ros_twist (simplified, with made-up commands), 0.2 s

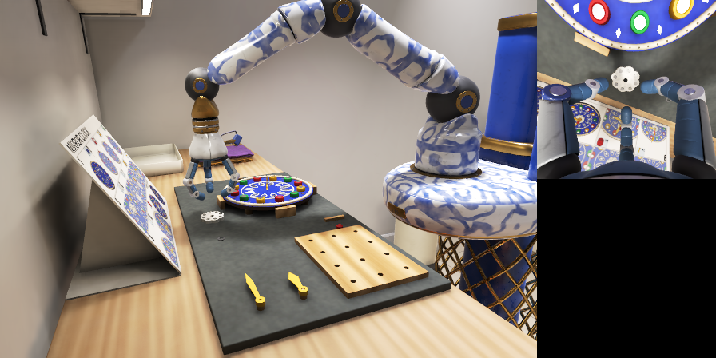R 616 -146 900, 0 0 -100, 6 100 0, 48, tips 0 -36 143, 26 15 139, -26 15 139. Base. Camera 741 656 1176, -30 -91 -29, -94 33 -4

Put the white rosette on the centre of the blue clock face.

twist: {linear: {x: 0.010, y: 0.016, z: -0.082}, angular: {x: 0.00, y: 0.00, z: 0.00}}
gripper: {position: 0.060}
thumb: {thumb_x: 0.000, thumb_y: -0.021, thumb_z: -0.003}
index: {index_x: 0.036, index_y: 0.020, index_z: 0.009}
middle: {middle_x: -0.034, middle_y: 0.020, middle_z: 0.011}
cmd_vel: {linear: {x: 0.000, y: 0.000}, angular: {z: 0.00}}
